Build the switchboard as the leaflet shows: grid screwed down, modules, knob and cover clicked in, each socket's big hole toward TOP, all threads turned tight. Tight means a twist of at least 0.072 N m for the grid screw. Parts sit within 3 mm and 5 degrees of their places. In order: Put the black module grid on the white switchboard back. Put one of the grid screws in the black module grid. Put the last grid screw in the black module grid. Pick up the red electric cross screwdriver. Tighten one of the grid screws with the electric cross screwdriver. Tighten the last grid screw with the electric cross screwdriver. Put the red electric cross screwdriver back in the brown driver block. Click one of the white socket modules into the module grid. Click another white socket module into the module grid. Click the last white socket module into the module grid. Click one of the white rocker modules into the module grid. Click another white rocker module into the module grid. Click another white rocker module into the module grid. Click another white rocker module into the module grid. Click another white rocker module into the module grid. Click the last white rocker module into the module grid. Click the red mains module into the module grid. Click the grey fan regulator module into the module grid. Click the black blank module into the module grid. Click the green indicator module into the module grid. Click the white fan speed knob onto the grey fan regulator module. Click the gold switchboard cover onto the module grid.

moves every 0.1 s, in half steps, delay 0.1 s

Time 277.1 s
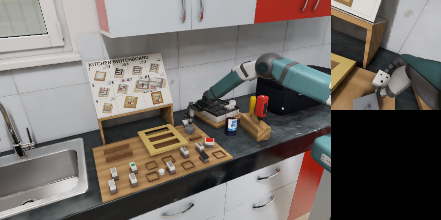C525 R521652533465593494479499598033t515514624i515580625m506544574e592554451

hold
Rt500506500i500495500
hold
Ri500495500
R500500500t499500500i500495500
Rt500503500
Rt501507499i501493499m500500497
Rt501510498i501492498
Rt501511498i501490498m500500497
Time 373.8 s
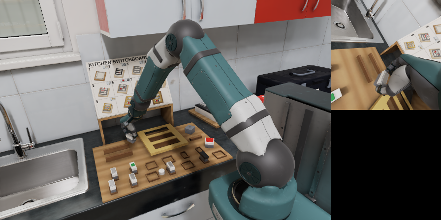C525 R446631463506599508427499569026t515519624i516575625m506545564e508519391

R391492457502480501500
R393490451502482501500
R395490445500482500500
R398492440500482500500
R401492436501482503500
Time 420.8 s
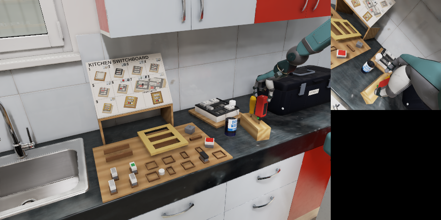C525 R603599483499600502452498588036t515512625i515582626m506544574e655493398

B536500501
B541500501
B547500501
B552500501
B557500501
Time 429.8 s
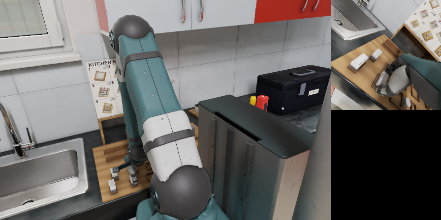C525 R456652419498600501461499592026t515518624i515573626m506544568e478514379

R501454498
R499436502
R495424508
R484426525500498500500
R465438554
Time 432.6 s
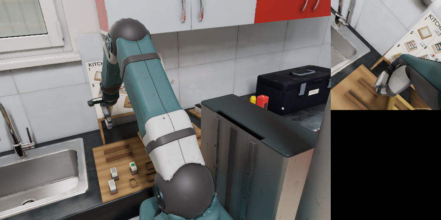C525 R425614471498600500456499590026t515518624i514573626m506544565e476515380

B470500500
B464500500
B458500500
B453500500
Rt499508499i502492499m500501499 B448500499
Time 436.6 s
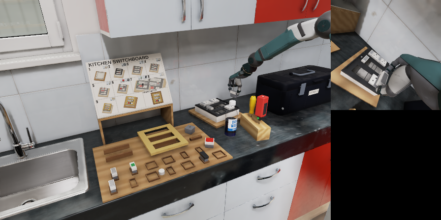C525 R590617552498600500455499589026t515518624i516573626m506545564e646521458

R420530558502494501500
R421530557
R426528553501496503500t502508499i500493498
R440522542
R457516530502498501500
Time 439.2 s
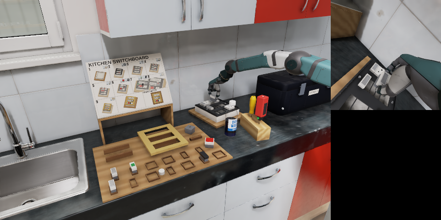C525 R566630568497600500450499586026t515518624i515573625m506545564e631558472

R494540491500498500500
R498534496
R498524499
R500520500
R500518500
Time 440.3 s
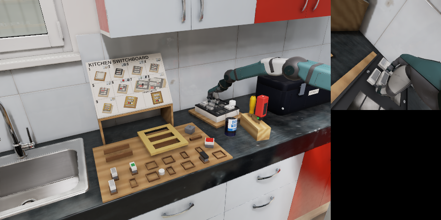C525 R565642567497600500449499586026t515518624i515573625m506545564e630564473

R502508501t501520496i502481496m500500499
R502512501
R500516500
R498522499
hold
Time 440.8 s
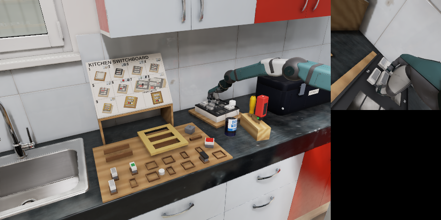C525 R565642567497600500449498586025t515518624i515572625m506545563e630565473

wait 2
Rt501515497i502486497
Rt500505499i500495499
Rt500499500i500501500
R501508498t500497500i500503500
Rt500495500i500505500
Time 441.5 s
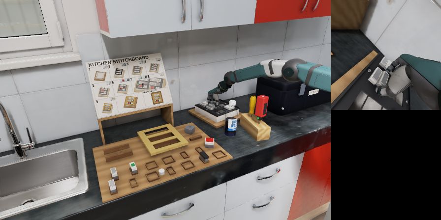C525 R565644567497600500449499586028t515516624i515574625m506545563e630566473

Rt500494500i500508500m500499505
Rt500493500m500500506
Rt500493500i500504500m500500506
Rm500500506
Rt500495501m500499505
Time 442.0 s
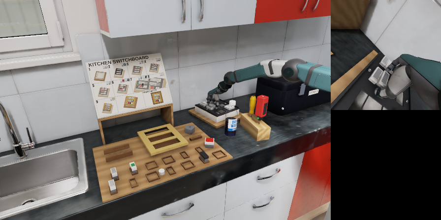C525 R565644567497600500449499586037t515511624i515582625m506544569e630566473

hold
R500500500m500500502
R500494500t500498500
R500478500t501500500
R502462497500500500500t500503500
R509464486493500496500t500504500
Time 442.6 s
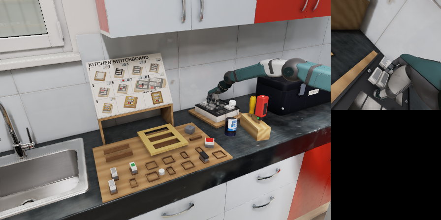C525 R565643567497600499449499586040t515508625i515582625m506544574e630565473

R516474475488498492500t500504500
R518486469485498490500
R518490469485500490500
R513500480488500492500
R504512493
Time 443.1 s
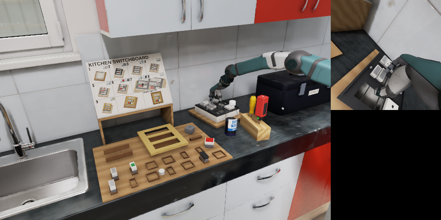C525 R569636561503599490449510585036t515512625i515582625m506544574e631556472

R500522500
R500526500
R502534497i501501501
R501540498
hold
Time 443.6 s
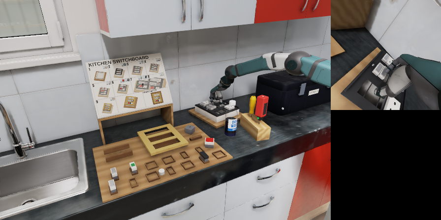C525 R569639560504599489449512585035t515512625i515581625m506544574e631558472

R503530495i500504501
hold
Ri500505501
R503526495i500506501
R503506495i500507501
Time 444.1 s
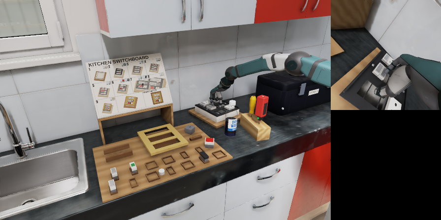C525 R569640560503600491449510585033t515512625i515578625m506544574e631558472

R504484493
R512456489497500498500i500506500
R525430480i500501500
R546424465502502501500i500497500
R562432452503504502500i500496500
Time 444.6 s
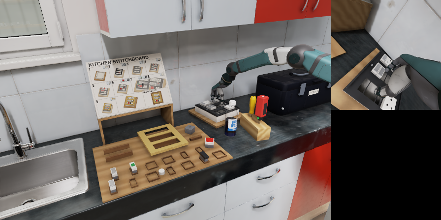C525 R571632558504599489449512585037t515512625i515585626m506544574e632549470

R569436444503504502500
R570436442504504500500
R570436442
R570438442503504499500
R570438442503504502500
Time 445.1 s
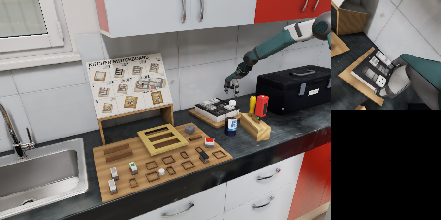C525 R589614544502600493452507587035t515512625i515581626m506544574e644520456

R571436444503506502500
R571436444503506499500
R571438444503506499500
R569438444503506499500
R570436445504506500500
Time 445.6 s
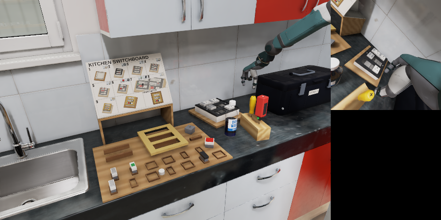C525 R607598529500600498456502590035t515512625i515581626m506544574e658502437

R569438447504506500500
R565444449503508499500
R552454459500506500500
R536468473500504500500
R519484488
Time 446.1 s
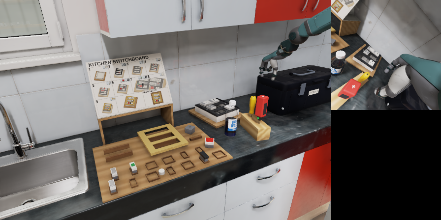C525 R623583516499600501461498592035t515512625i515581626m506544574e670494416

hold
R502498501
R502500501500500500500
hold
R500500500
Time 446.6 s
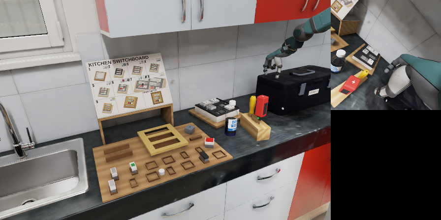C525 R626581514499600502462498592035t515512625i515581626m506544574e671493413

hold
hold
B501500500
B505500500
B510500500
B517500500
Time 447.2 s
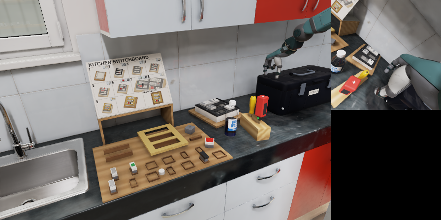C525 R625581514499600502462498593035t515512625i515581626m506544574e671493413

B523500500
B528500500
B533500500
B539500500
B545500501
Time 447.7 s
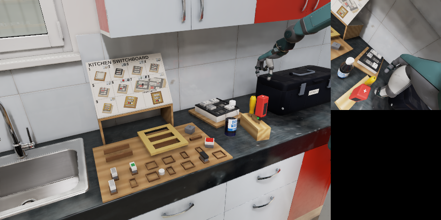C525 R612581508499600502462498593035t515512625i515581626m506544574e659493408

B549500501
B553500501
B557500500
B562500500
B565500501
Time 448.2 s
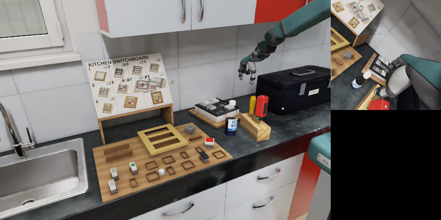C525 R586581497499600502462498592035t515512625i515581626m506544574e635493398

B568500501
B570500501
B572500500
B574500501
B575500501
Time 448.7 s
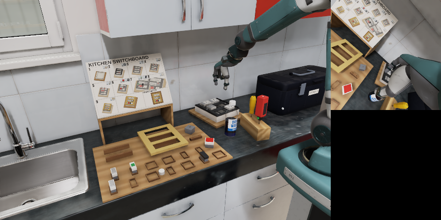C525 R552581483499600502462498592035t515512625i515581626m506544574e601493384

B576500501
B577500500
B577500501
B576500501
B575500501
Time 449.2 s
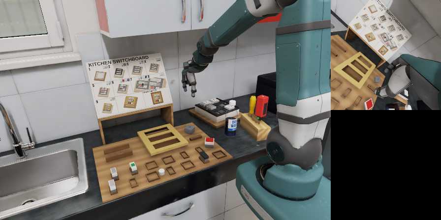C525 R515581467499600502461498592035t515512625i515581626m506544574e565493368

B573500500
B571500501
B568500501
B566500501
B563500500
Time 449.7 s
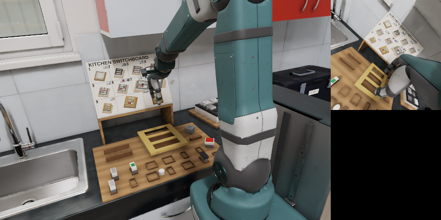C525 R480581452499600502461498592035t515512625i515581626m506544574e529493353

B559500500
B555500500
B551500501
B547500501
B541500501
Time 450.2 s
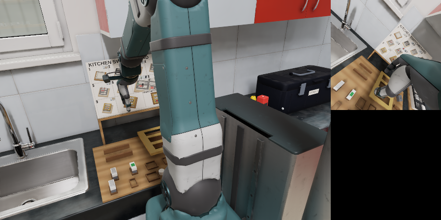C525 R452581440499600502461498592035t515512625i515581626m506544574e501493340

B536500500
B531500500
B526500500
B520500500
B514500500
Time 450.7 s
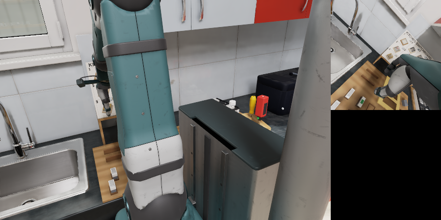C525 R437581433499600502461498592035t515512625i515581626m506544574e484493333

B508500500
hold
hold
hold
hold
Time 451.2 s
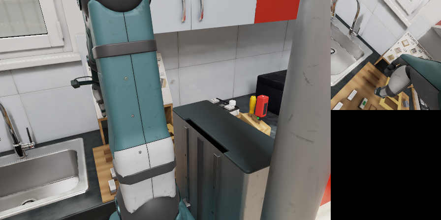C525 R434581432499600502461498592035t515512625i515581626m506544574e481493331

hold
R503524502
R507550504500502500500
R508578505
R510596507500504500500
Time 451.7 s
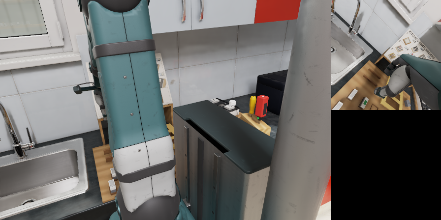C525 R435588432499600502462498592035t515512625i515581626m506544574e480494334

R514608507
R514610507500504500500
R514608507
R513600506502504501500
R511580505
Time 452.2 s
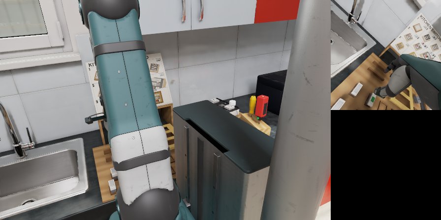C525 R438616434500600501464499593035t515512625i515581626m506544574e474499350

R509556501
R504528501
R502510501500500500500
R502500501
hold
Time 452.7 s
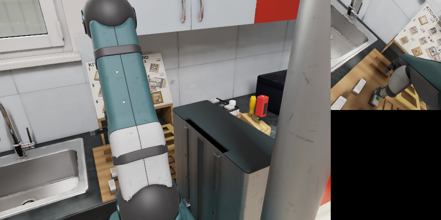C525 R439626435499600502466498594035t515512625i515581626m506544574e471503359

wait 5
R498500499
hold
hold
hold
R494522494
R486546488500498500500
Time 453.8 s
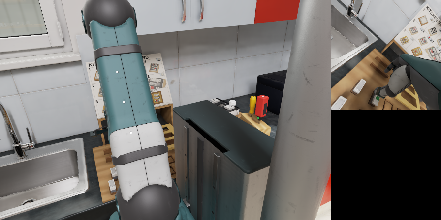C525 R439626435499600502466498594035t515512625i515581626m506544574e471503359

R479568484500496500500
R475578479499494502500
R478570479
R485552486
R491528492502498501500
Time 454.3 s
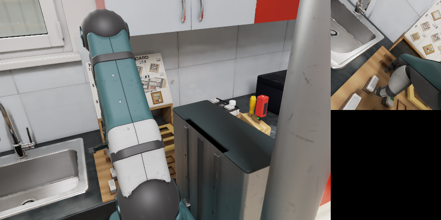C525 R435642431499600501462499593035t515512625i515581626m506544574e465511369

hold
hold
hold
hold
hold
hold
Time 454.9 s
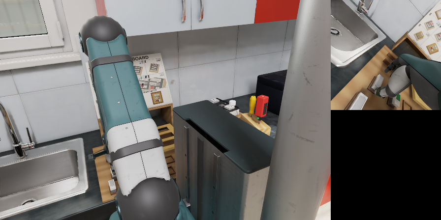C525 R434646430498600501461498592035t515512625i515581626m506544574e463513371

R503514499
R503528499498500499500
R502534501
R500528500
R500518500
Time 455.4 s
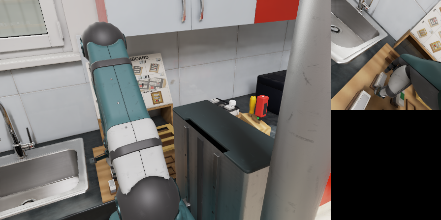C525 R434651429499600500461499592035t515512625i515581626m506544574e462516374

hold
hold
hold
Rt500510500i500490500
Rt500503500i500497500m500500499
Rt500503500i500497500m499500500
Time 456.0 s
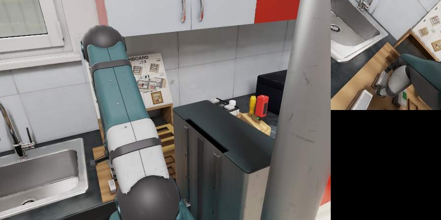C525 R434653430499600501461499592029t515516625i515577626m506544574e461518376

Ri500497499
Rt500505499i500492499m500500499
Rt500507499i500490499m501500497
hold
Rt500507499i501492499m500500497
